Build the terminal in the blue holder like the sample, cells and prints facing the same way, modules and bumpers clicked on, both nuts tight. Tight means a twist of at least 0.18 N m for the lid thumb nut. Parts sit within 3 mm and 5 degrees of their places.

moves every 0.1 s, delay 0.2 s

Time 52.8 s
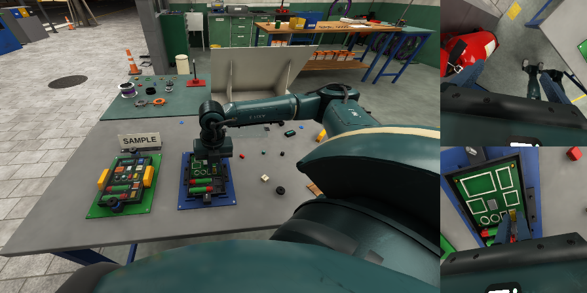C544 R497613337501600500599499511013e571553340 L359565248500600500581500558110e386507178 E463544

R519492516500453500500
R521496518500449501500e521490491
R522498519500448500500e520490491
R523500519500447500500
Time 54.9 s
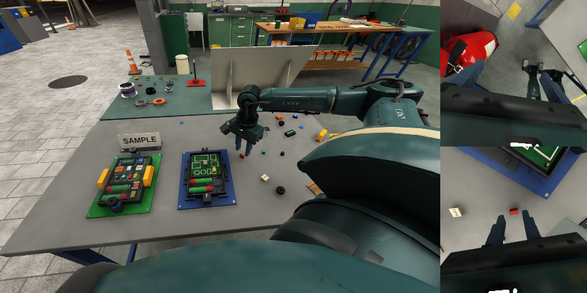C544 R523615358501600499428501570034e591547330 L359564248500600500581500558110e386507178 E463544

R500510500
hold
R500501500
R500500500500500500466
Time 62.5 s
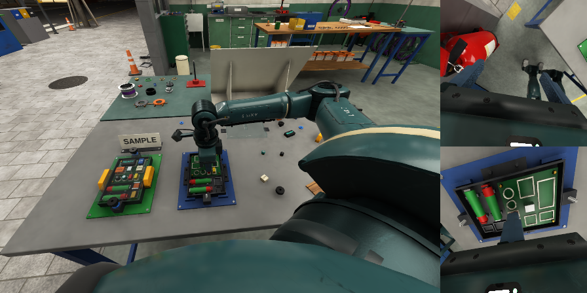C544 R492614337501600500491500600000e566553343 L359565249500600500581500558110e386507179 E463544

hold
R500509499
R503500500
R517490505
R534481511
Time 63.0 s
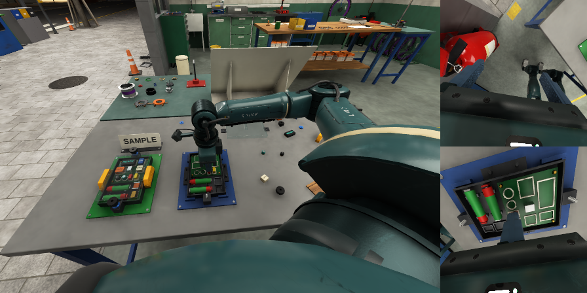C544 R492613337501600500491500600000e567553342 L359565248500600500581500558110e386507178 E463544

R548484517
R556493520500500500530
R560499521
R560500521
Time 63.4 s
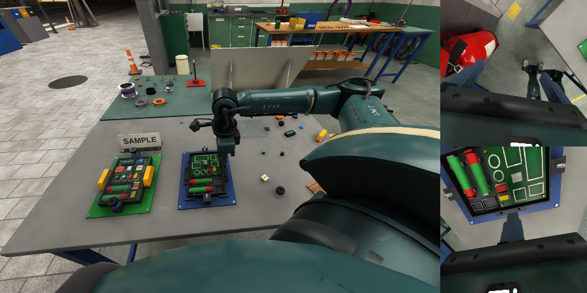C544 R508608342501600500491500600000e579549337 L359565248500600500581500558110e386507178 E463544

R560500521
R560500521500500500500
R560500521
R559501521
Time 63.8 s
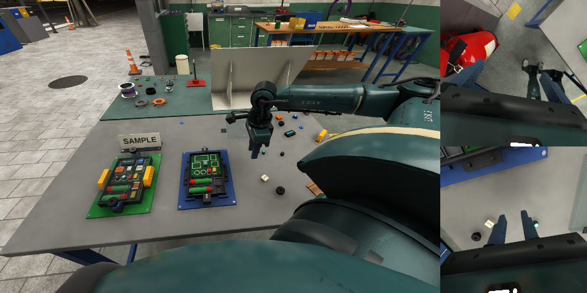C544 R534608351501600499491501600030e600544323 L359565248500600500581500558110e386507178 E463544

R553504518e518494476
R544507515
R527510510
R514511505
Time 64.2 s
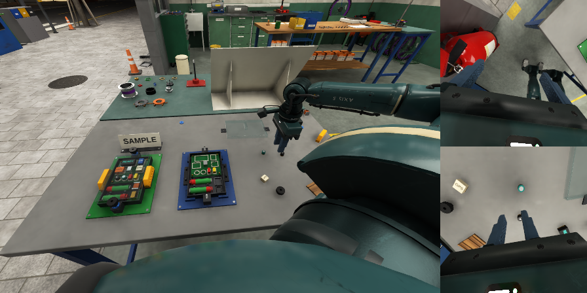C544 R557609359501600499491501600030e610539309 L359565248500600500581500558110e386507178 E463544

R505507502
hold
hold
hold
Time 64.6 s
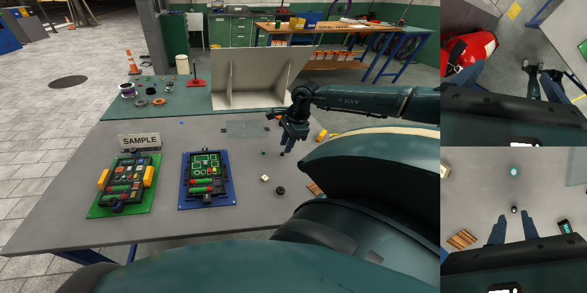C544 R563612361501600499491501600030e611538307 L359565248500600500581500558110e386507178 E463544

hold
R499500500
R498500500
hold
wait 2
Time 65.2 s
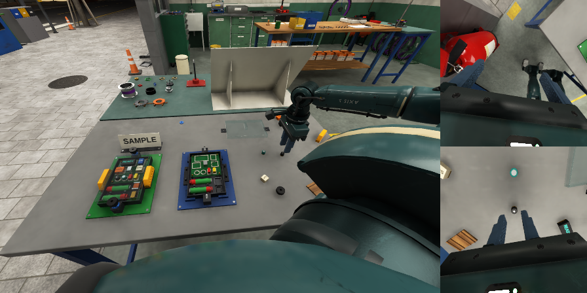C544 R563612361501600499491501600030e611538307 L359565248500600500581500558110e386507178 E463544

R500504500
R501509501
R501515501
R501518500500499500500
R500515500
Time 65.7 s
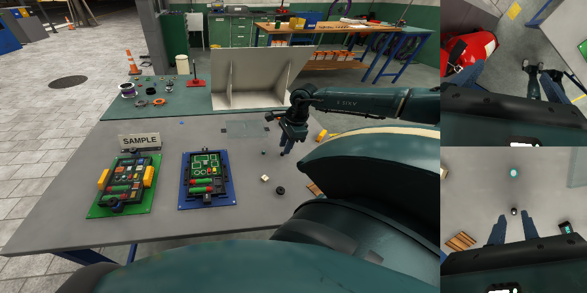C544 R563615361501600499491501600030e611539308 L359565248500600500581500558110e386507178 E463544

R500509500
R500504500
hold
hold
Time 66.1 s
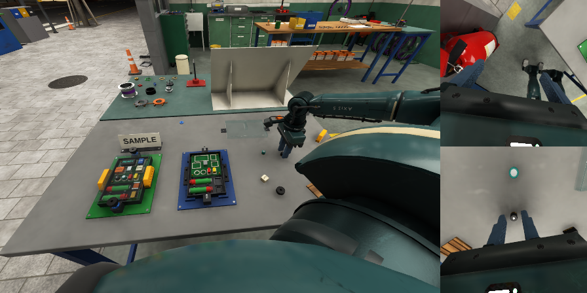C544 R563620361501600499490501599030e610539309 L359565248500600500581500558110e386507178 E463544

R500500500500500500470
hold
hold
hold
hold
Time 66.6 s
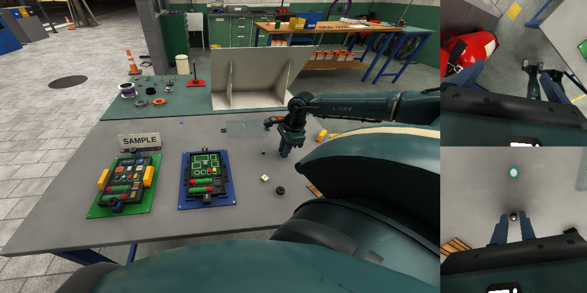C544 R563620361501600499490501599019e610539309 L359565248500600500581500558110e386507178 E463544

hold
hold
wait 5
R500492500
R498482499
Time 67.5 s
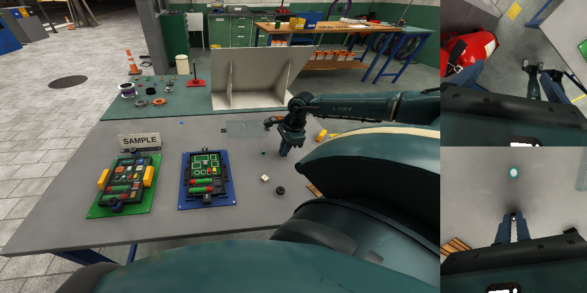C544 R563620361501600499490501599012e610539309 L359565248500600500581500558110e386507178 E463544

R488472496
R474467491
R457474486
R444485482
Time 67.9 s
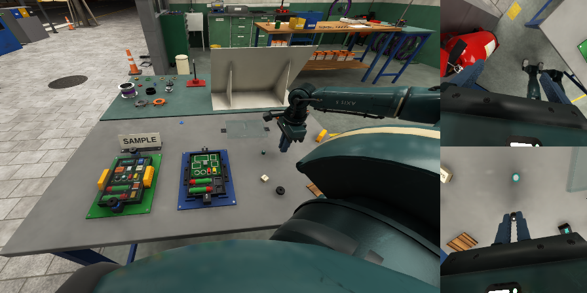C544 R559612360501600499490501599012e611538308 L359565248500600500581500558110e386507178 E463544

R438494481
R437499481
R437501480
R437501479e457511537
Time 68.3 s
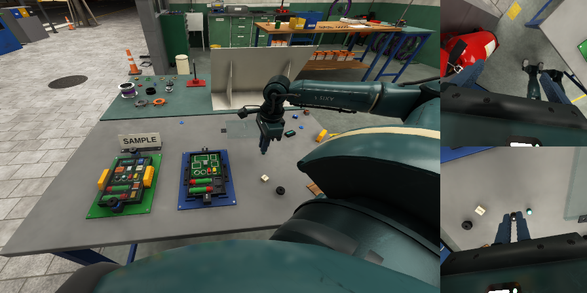C544 R536606353501600499490501599012e604541318 L359565248500600500581500558110e386507178 E463544

R437500479e453509535
R437500480e448509532
R439501481500501500500e443508528
R442501482e443508522
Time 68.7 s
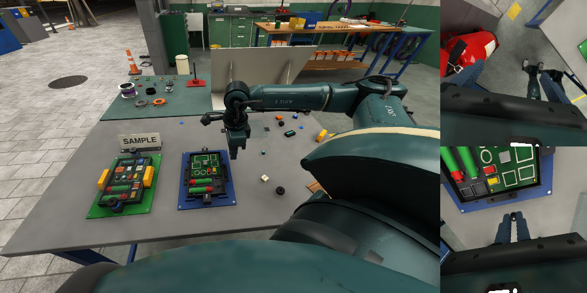C544 R509606344501600500490500599012e586547334 L359565248500600500581500558110e386507178 E463544

R451503484
R462507487
R477509492
R490510497
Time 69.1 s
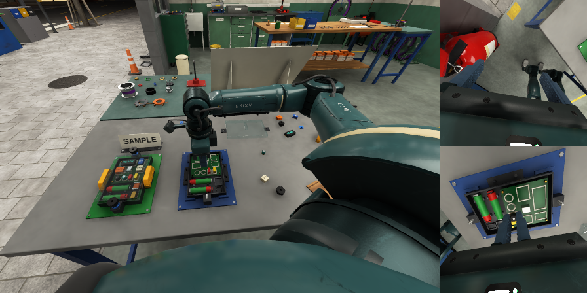C544 R486607337502600500491500600012e563550344 L360565248500600500581500558110e386507178 E463544

R497508500
R500505500
R500503500
R500502500
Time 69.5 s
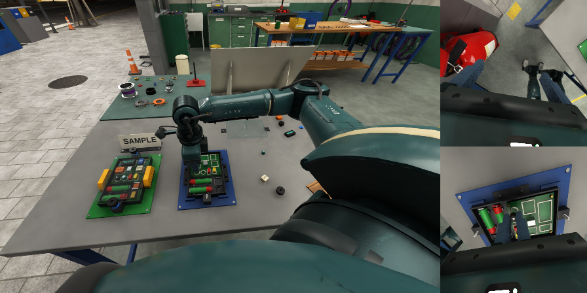C544 R482610335501600500491500600012e556553344 L359565248500600500581500558110e386507178 E463544

R500501500
R501501500
hold
R500500500
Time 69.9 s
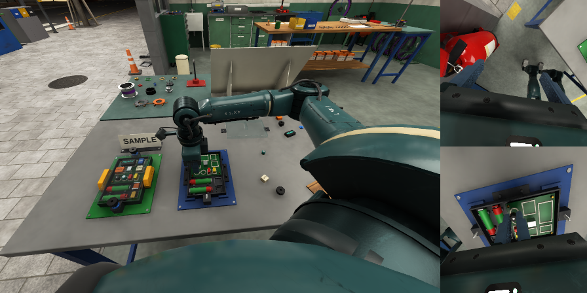C544 R482611335501600500491500600012e556553344 L359565248500600500581500558110e386507178 E463544

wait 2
R500503501
R500506501
R500507501
R500506500
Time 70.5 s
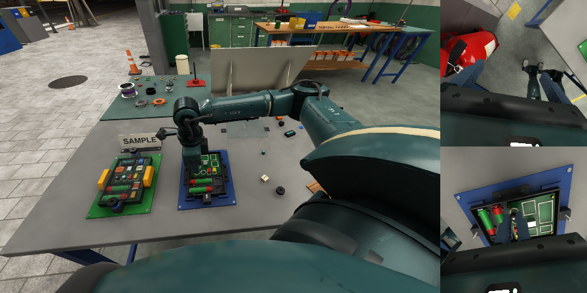C544 R482612336501600500491500600012e556553344 L359565248500600500581500558110e386507178 E463544

R500506500
R500506500
hold
hold
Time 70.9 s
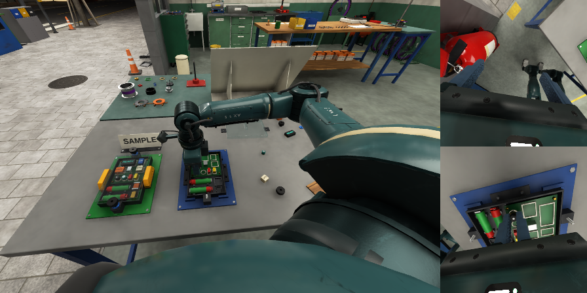C544 R482614336501600500491500600012e556555344 L359565248500600500581500558110e386507178 E463544

R500504500
R500506500
R500510500
R500514500
R501516500
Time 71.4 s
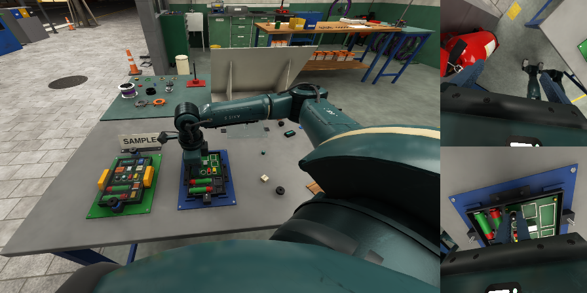C544 R482615336501600500490500600012e556555344 L359565248500600500581500558110e386507178 E463544

R500516500
R501516500
hold
hold
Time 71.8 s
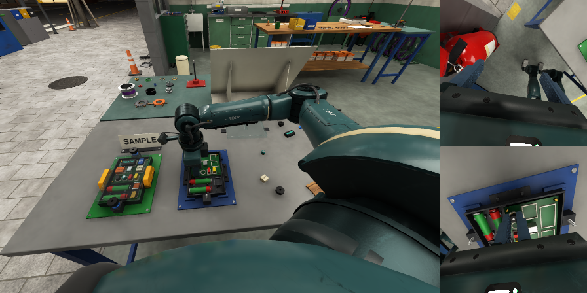C544 R481616336501600501491500600013e556555345 L359565249500600500581500558110e386507179 E463544

R500509500
R500504500500500500500
R500501500
R500500500500500500510
R500500500500500500505
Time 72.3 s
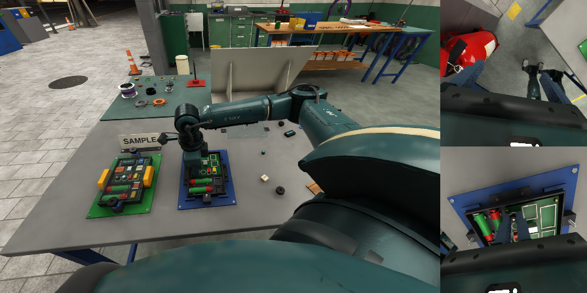C544 R481616336501600501490500600013e556555344 L359565248500600500581500558110e386507178 E463544

hold
R500499500
R500498500
R499494500
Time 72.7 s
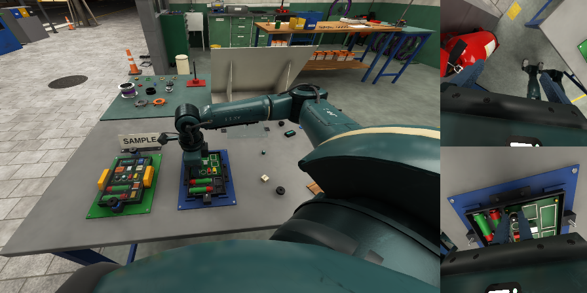C544 R482616336501600501490499600018e556555344 L359565248500600500581500558110e386507178 E463544

R500490500
R500491500
R501495500499500500500
hold
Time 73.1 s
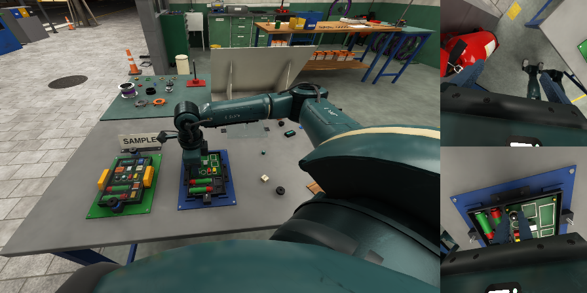C544 R481613336501600501490499600018e556554344 L359565248500600500581500558110e386507178 E463544

hold
hold
R500501500500500499483
hold
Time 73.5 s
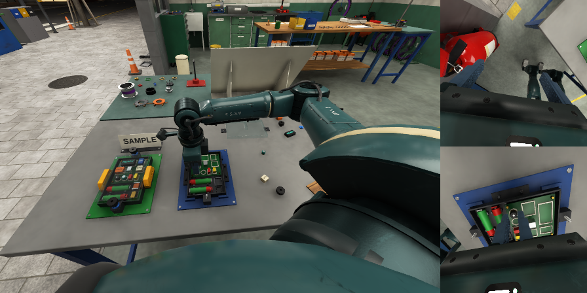C544 R482612336501600500490500600018e556554344 L359565248500600500581500558110e386507178 E463544

R500500500500500500500
hold
hold
hold
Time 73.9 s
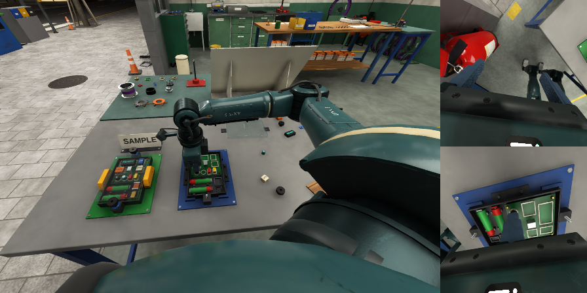C544 R482612336501600500490500600000e556554344 L359565248500600500581500558110e386507178 E463544

R500502500
R500505500
R500508500
R500510500
R500511500
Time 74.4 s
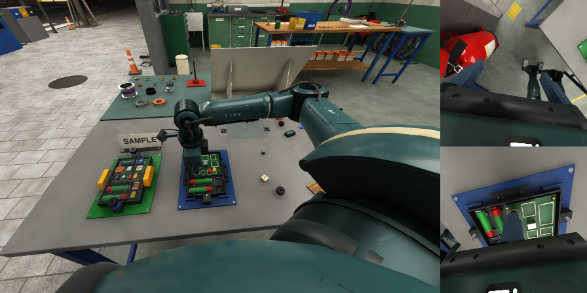C544 R482613336501600500490500600000e556554344 L359565248500600500581500558110e386507178 E463544

R500515500
R500517500
hold
hold
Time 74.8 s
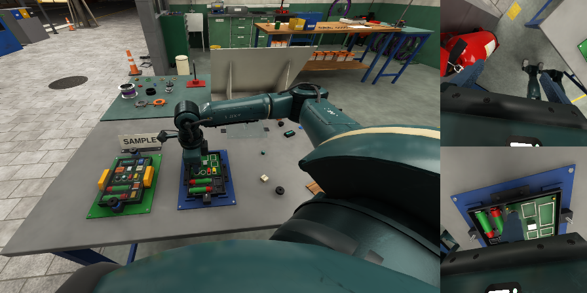C544 R481614336501600501490499600000e556555345 L359565249500600500581500558110e385507179 E463544

R500510500
R503501501
R514490506
R528481512
R541484517
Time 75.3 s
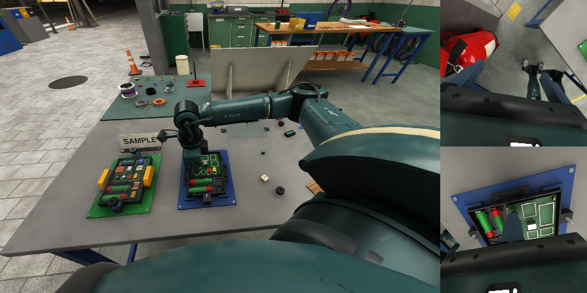C544 R482613336501600500490500600000e556554344 L360565248500600500581500558110e386507178 E463544

R550493522500500500530
R555499525
R556500525
R555500524
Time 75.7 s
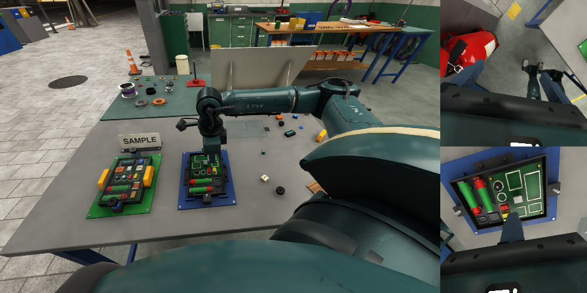C544 R498608343501600500491500600000e573550340 L359565248500600500581500558110e386507178 E463544

R555500524
R555500524
R554501523500500500500
R547504521
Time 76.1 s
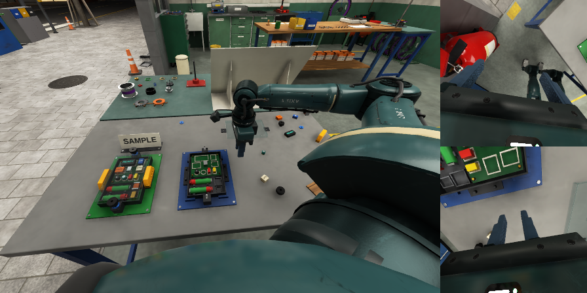C544 R522608353501600499490501600030e592546329 L359565248500600500581500558110e386507178 E463544

R538507517
R524510510
R511510505
R504507502
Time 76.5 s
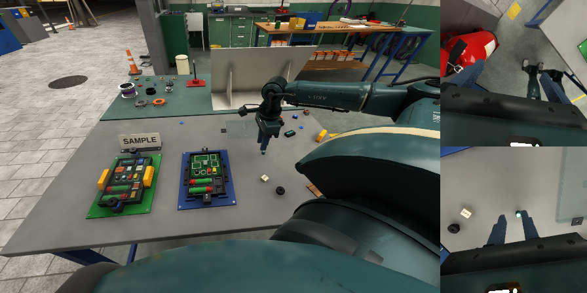C544 R542610362500600499490501600030e603542319 L359565248500600500581500558110e386507178 E463544

hold
hold
hold
R499504500
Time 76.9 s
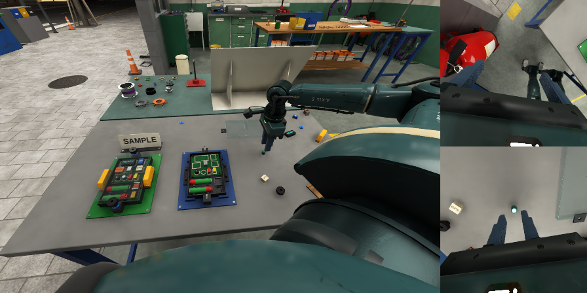C544 R545612363501600499490501600030e603542319 L359565248500600500581500558110e386507178 E463544

R499509501
R500515501
R500517500
R500514500
R500509500
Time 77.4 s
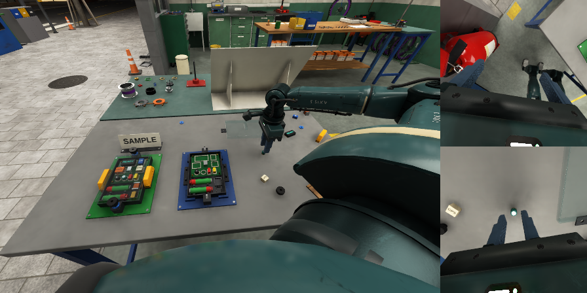C544 R545616364501600499490501600030e603543319 L359565248500600500581500558110e386507178 E463544

R500505500
hold
hold
R500500500500500500470
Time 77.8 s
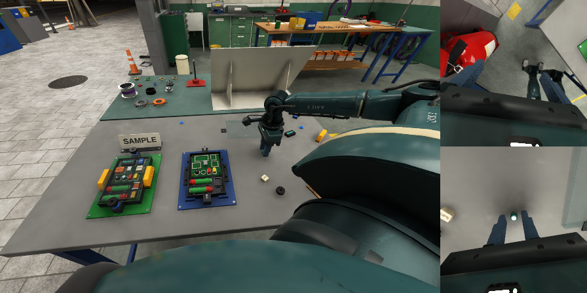C544 R545620363501600499491501600030e602544320 L359565248500600500581500558110e386507178 E463544

hold
hold
hold
hold
